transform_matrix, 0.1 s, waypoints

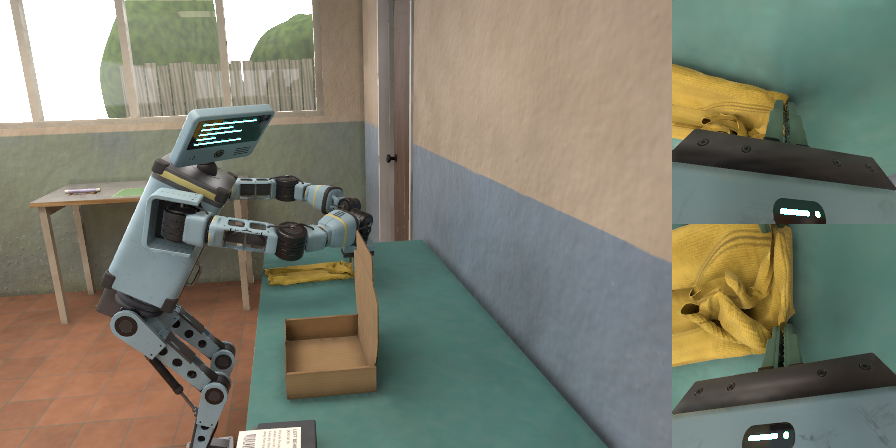R 629 -27 23, -5 22 -97, 99 10 -3, 3. L 631 97 21, -1 -23 -97, 99 10 -3, 5. Base. Camera 401 -1762 693, 9 96 -27, 99 -10 -3
right matrix: -0.095 0.994 -0.054 0.629 0.969 0.104 0.222 -0.027 0.227 -0.031 -0.973 0.023; gripper: 0.003
left matrix: -0.107 0.994 -0.007 0.631 0.969 0.102 -0.227 0.097 -0.225 -0.031 -0.974 0.021; gripper: 0.005
base: 0.000 0.000 0.000

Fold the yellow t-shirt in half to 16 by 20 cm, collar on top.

right matrix: -0.102 0.995 -0.021 0.651 0.968 0.104 0.226 -0.025 0.227 0.003 -0.974 0.032; gripper: 0.004
left matrix: -0.100 0.991 0.084 0.652 0.972 0.116 -0.203 0.100 -0.211 0.061 -0.976 0.028; gripper: 0.000
base: 0.000 0.000 0.001
